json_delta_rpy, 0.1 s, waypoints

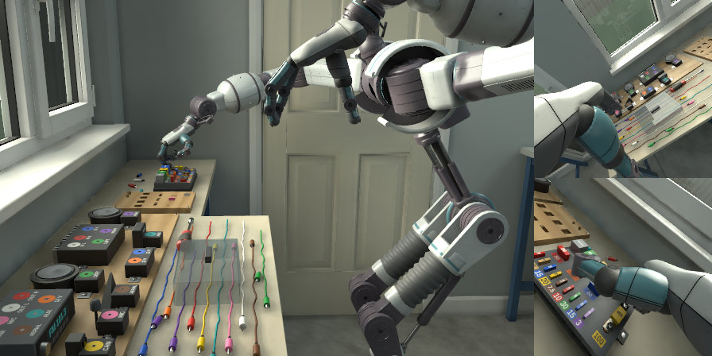R 795 -388 43, 2 2 -100, 93 37 2, 0, tips 116 60 78, 26 81 137, 9 54 93. L 362 583 369, 0 0 -100, -100 0 0, 119, tips 22 14 152, 30 -130 154, 6 -130 154. Base. Camera 446 1503 487, 0 -97 -25, -100 0 0

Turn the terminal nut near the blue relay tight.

{"right": {"position": {"x": -4.4, "y": 1.8, "z": -2.9}, "rotation": {"roll": -0.4, "pitch": -0.2, "yaw": -20.2}, "thumb": {"thumb_x": -0.1, "thumb_y": 0.2, "thumb_z": 0.1}, "index": {"index_x": 1.0, "index_y": -5.3, "index_z": -2.0}, "middle": {"middle_x": 0.0, "middle_y": 0.0, "middle_z": 0.1}}, "left": {"position": {"x": -0.1, "y": -0.8, "z": 0.4}, "rotation": {"roll": 0.2, "pitch": -0.1, "yaw": 0.3}}}
